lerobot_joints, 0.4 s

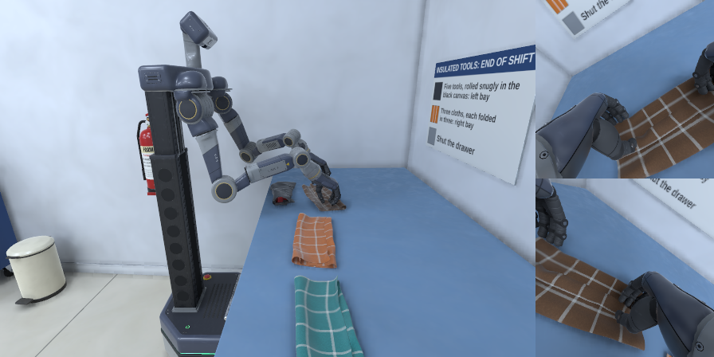R joints 12 20 -23 87 12 -65 8, 557 -114 841, 2 16 -99, 99 11 4, 15, tips 16 31 124, 21 61 125, 4 62 125, -13 60 122, -27 62 109. L joints 23 30 -57 90 4 -72 47, 548 65 868, 5 -15 -99, -99 -10 -3, 40, tips 15 -20 124, 21 -74 125, 4 -74 126, -13 -75 122, -27 -77 110. Torso joints 612. Base. Camera 379 -1205 1282, -5 95 -30, 100 4 -4
{"right_j1.pos": 11.9, "right_j2.pos": 20.0, "right_j3.pos": -23.0, "right_j4.pos": 86.5, "right_j5.pos": 11.8, "right_j6.pos": -65.0, "right_j7.pos": 8.2, "right_grip.pos": 16, "right_thumb_x.pos": 15.5, "right_thumb_y.pos": 31.4, "right_thumb_z.pos": 123.6, "right_index_x.pos": 21.0, "right_index_y.pos": 61.3, "right_index_z.pos": 125.0, "right_middle_x.pos": 3.9, "right_middle_y.pos": 62.1, "right_middle_z.pos": 124.9, "right_ring_x.pos": -12.6, "right_ring_y.pos": 60.0, "right_ring_z.pos": 121.6, "right_little_x.pos": -27.3, "right_little_y.pos": 61.7, "right_little_z.pos": 109.1, "left_j1.pos": 22.6, "left_j2.pos": 30.1, "left_j3.pos": -56.7, "left_j4.pos": 90.3, "left_j5.pos": 4.4, "left_j6.pos": -72.4, "left_j7.pos": 47.1, "left_grip.pos": 41, "left_thumb_x.pos": 15.1, "left_thumb_y.pos": -19.5, "left_thumb_z.pos": 124.0, "left_index_x.pos": 20.9, "left_index_y.pos": -74.2, "left_index_z.pos": 125.3, "left_middle_x.pos": 4.2, "left_middle_y.pos": -74.4, "left_middle_z.pos": 125.6, "left_ring_x.pos": -12.5, "left_ring_y.pos": -74.5, "left_ring_z.pos": 121.6, "left_little_x.pos": -27.5, "left_little_y.pos": -77.0, "left_little_z.pos": 109.6, "t1.pos": 611.7, "forward.pos": 0.0, "left.pos": 0.0, "turn_left.pos": 0.0}

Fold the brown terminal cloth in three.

{"right_j1.pos": 12.1, "right_j2.pos": 19.6, "right_j3.pos": -23.0, "right_j4.pos": 87.1, "right_j5.pos": 11.8, "right_j6.pos": -65.2, "right_j7.pos": 8.0, "right_grip.pos": 9, "right_thumb_x.pos": 14.7, "right_thumb_y.pos": 34.7, "right_thumb_z.pos": 124.4, "right_index_x.pos": 21.0, "right_index_y.pos": 57.3, "right_index_z.pos": 125.2, "right_middle_x.pos": 3.9, "right_middle_y.pos": 58.0, "right_middle_z.pos": 125.3, "right_ring_x.pos": -12.3, "right_ring_y.pos": 54.3, "right_ring_z.pos": 121.6, "right_little_x.pos": -27.4, "right_little_y.pos": 55.2, "right_little_z.pos": 109.5, "left_j1.pos": 22.6, "left_j2.pos": 30.1, "left_j3.pos": -56.8, "left_j4.pos": 90.3, "left_j5.pos": 4.3, "left_j6.pos": -72.4, "left_j7.pos": 47.1, "left_grip.pos": 42, "left_thumb_x.pos": 15.2, "left_thumb_y.pos": -19.4, "left_thumb_z.pos": 124.0, "left_index_x.pos": 20.9, "left_index_y.pos": -74.3, "left_index_z.pos": 125.2, "left_middle_x.pos": 4.2, "left_middle_y.pos": -74.2, "left_middle_z.pos": 125.5, "left_ring_x.pos": -12.5, "left_ring_y.pos": -74.4, "left_ring_z.pos": 121.5, "left_little_x.pos": -27.5, "left_little_y.pos": -76.7, "left_little_z.pos": 109.6, "t1.pos": 611.7, "forward.pos": 0.1, "left.pos": 0.0, "turn_left.pos": 0.0}
